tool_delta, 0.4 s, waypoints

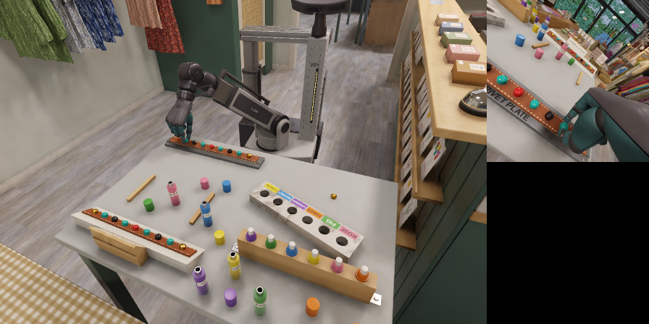R -236 545 843, 1 100 0, -43 0 -90, 0, tips 15 35 122, 16 63 122, 6 34 78, -9 30 71, -18 31 63. Base. Camera 581, -3 62 78, 100 5 0

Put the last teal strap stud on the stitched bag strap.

R500500500500500500503t500496500i500503500m500500500r501500500l501500500 B500500500
